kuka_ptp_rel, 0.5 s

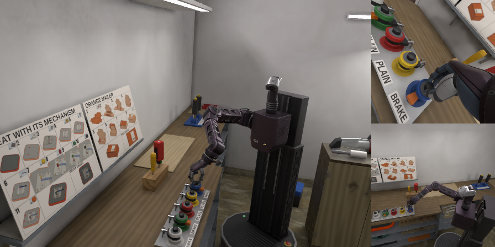R joints 105 6 -122 74 76 -70 103, 614 -11 83, 0 1 -100, 87 -49 -1, 15, tips 14 24 104, 20 51 105, 5 51 105, -8 36 47, -18 35 43. Torso joints 556. Base. Camera 1501 921 817, -62 -72 -32, -77 64 4

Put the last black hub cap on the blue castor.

GRIP(24.9)
SET_thumb({thumb_x -1.9, thumb_y -15.9, thumb_z 3.2})
SET_index({index_x 1.1, index_y 9.5, index_z 1.8})
SET_middle({middle_x 0.3, middle_y 11.2, middle_z 2.8})
